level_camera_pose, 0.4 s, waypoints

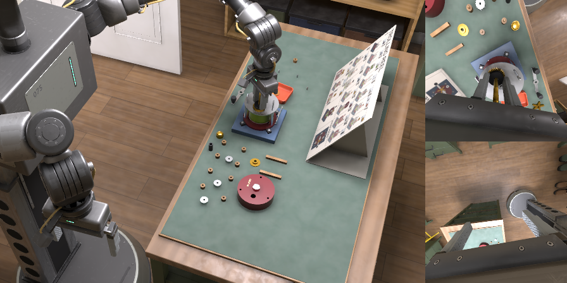R -232 960 570, 0 100 0, -96 0 27, 110. L 169 1277 1272, 0 100 -1, -47 0 88, 30. Base. Camera 1418, 1 76 65, 100 -2 0
R442740392500600500404500527110 L542819568500600499453500588030 B500500500

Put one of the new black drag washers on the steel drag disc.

L542820568500600500453500588042
